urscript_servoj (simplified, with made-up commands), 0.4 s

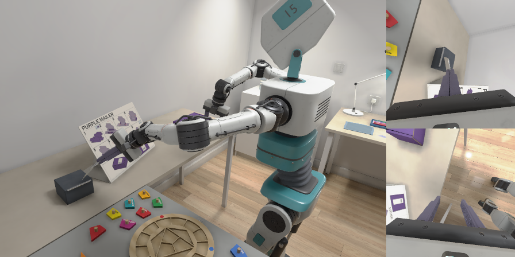R joints 102 11 -103 99 -92 75 -14, 444 21 179, 20 4 -98, -96 -21 -21, 66. L joints 100 79 -120 98 -150 47 -6, 577 582 185, 69 43 -59, 50 31 81, 0. Torso joints 391. Base. Camera -278 1029 734, 59 -70 -40, -76 -65 4
right: servoj([1.7716, 0.1934, -1.7970, 1.7357, -1.6088, 1.3045, -0.2387])
right: rq_move(124)
left: servoj([1.7522, 1.3826, -2.0930, 1.7117, -2.6102, 0.8153, -0.1052])
left: rq_move(255)
set_torso([0.391])
set_base([0.000, 0.000, 0.0000])

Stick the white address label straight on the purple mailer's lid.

right: servoj([1.7715, 0.1936, -1.7972, 1.7362, -1.6097, 1.3039, -0.2384])
left: servoj([1.7404, 1.2522, -2.0153, 2.0271, -2.5491, 1.4604, 0.2394])
left: rq_move(254)
